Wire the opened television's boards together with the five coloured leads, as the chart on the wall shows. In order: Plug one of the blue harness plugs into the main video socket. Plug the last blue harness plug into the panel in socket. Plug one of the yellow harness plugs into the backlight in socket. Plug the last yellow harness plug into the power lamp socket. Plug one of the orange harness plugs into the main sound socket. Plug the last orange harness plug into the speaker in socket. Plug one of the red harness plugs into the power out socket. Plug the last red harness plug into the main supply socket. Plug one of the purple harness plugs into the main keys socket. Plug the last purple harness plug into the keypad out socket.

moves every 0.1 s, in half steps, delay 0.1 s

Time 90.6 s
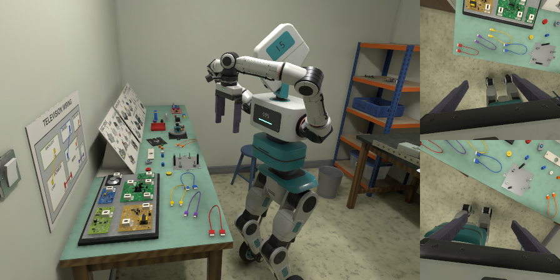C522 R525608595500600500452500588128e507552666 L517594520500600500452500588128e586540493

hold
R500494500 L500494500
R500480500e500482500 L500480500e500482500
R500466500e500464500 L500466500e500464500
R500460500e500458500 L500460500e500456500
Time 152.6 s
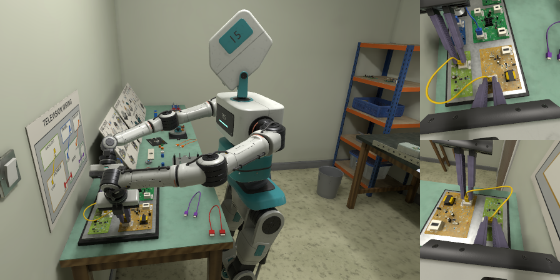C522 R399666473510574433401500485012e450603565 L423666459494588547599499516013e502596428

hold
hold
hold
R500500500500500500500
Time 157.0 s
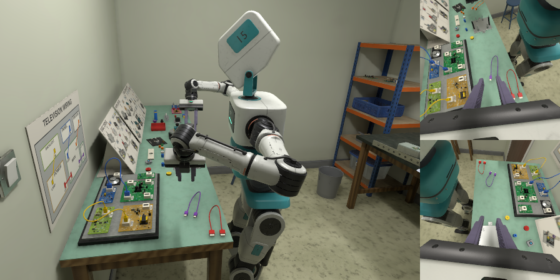C522 R477627595501582442400500499035e533584682 L478627471499582557600500501036e548589408

L500500500 B485501442
B487501452
R499500498 B491501464
L499500498 B494500477
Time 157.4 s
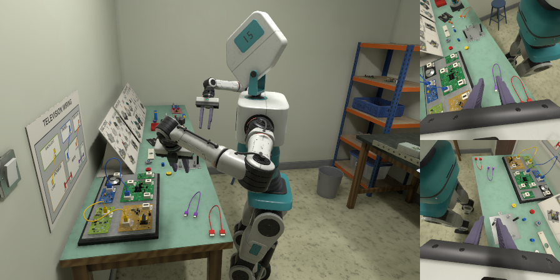C522 R495627609490582443401500517035e565584684 L473627487510582556599500483036e530589412

hold
R497500499 L501500497
hold
R499500498
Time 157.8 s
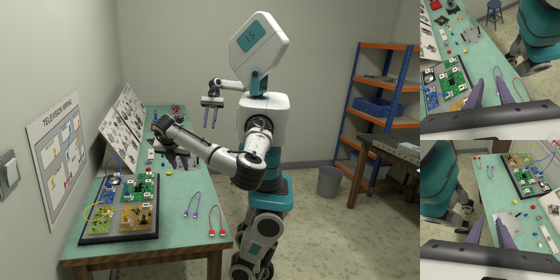C522 R498627611488582444402500521035e572584684 L472627490512582556598500479036e526589413

hold
hold
hold
R496510529500500500488 L500500500500500500506
R490520564502504499500
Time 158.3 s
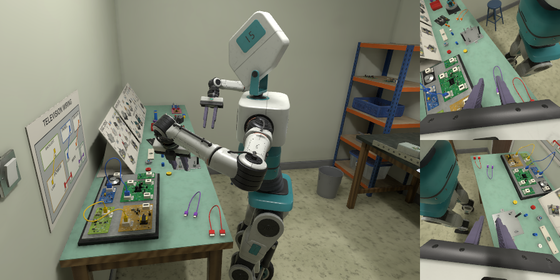C522 R498627611488582444402500521035e571584684 L472627490512582556598500479036e526589413

R486528591506518498500
R483532603514532496500
R482532599517542493500
R480530588519544492500
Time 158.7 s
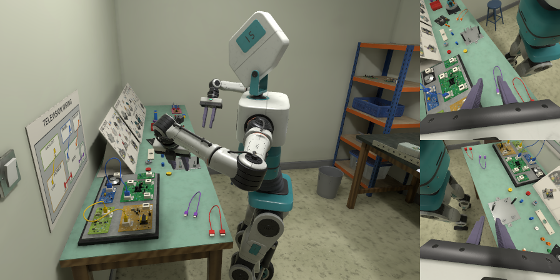C522 R495632629483584449406501533023e578587684 L472627490512582556598500479042e526589413

R480528578518546491500
R482526570518546491500
R482522560517544489500
R482520553514544486500
